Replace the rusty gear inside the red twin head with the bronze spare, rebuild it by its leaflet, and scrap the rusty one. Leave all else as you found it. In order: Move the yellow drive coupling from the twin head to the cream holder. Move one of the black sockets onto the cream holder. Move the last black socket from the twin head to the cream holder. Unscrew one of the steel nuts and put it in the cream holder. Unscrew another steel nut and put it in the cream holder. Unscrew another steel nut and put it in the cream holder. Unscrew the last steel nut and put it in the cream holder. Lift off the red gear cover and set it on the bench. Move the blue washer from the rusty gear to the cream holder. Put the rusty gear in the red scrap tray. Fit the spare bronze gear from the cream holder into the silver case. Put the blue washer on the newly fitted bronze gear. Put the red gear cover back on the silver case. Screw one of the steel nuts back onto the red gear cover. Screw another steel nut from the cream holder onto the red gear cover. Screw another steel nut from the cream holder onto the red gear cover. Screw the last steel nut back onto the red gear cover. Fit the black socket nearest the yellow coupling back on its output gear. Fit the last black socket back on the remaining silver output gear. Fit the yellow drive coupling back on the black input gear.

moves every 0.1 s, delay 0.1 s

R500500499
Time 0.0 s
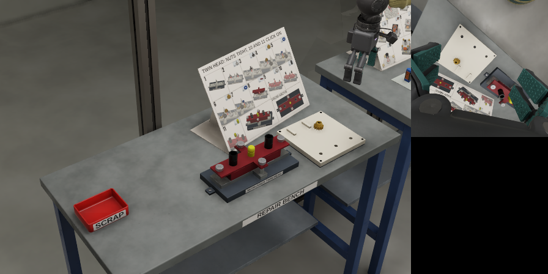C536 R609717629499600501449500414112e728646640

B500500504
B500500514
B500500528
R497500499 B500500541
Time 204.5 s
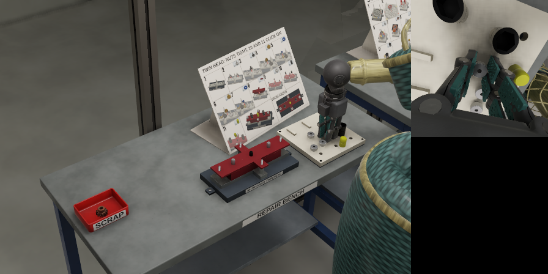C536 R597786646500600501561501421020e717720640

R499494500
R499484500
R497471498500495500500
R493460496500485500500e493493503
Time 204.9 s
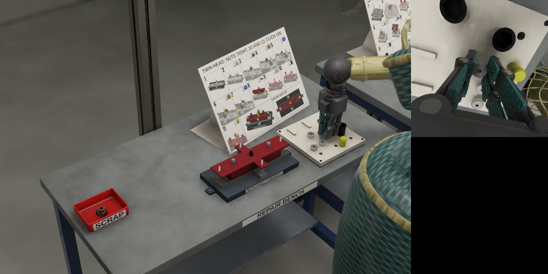C536 R596781646499600501561501421020e717720640

R483459493500473499500
R469467488500462499500
R458479483500455499500
R452491480499453500500e451485520
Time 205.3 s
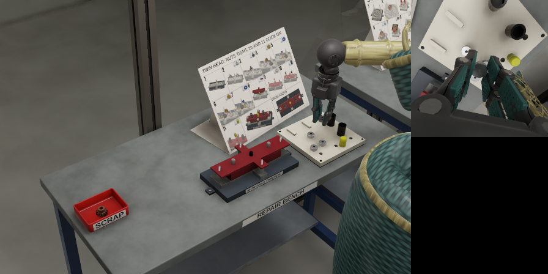C536 R587765643500600501590501457020e710714643

R449497480499453500500e448490520
R448500480500452500500e445490518
R447500479500452501500e444492515
R447500478499453501500e443493512
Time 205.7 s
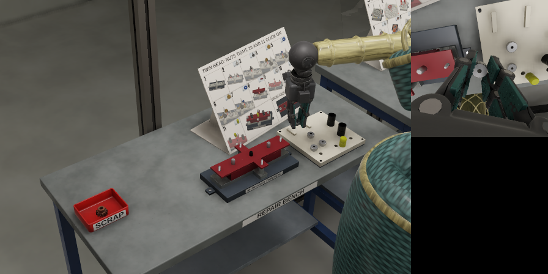C536 R565764634501600501596499528020e687708652

R447499478499453501500e442493509
R448500479500453501500e443498507
R448501479500453501500e442499504
R448501479500452500500e443499502
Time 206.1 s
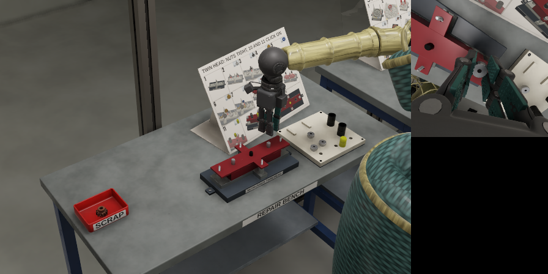C536 R542764625500600501554499584020e661706657

R454504482500458500500e450502500
R464509486500468501500e462505499
R479511491500480501500e477506499
R492511497500491501500e492506500
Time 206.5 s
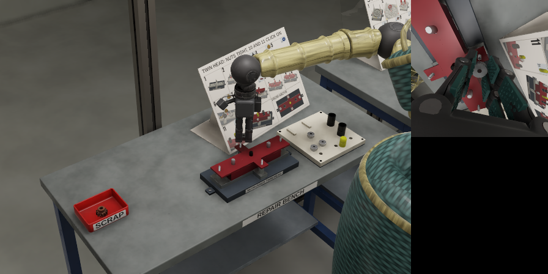C536 R524767617501600501500499600020e639706657

R499512500e500507501
R501514500e501507501
R500512499e500506501
R500506499
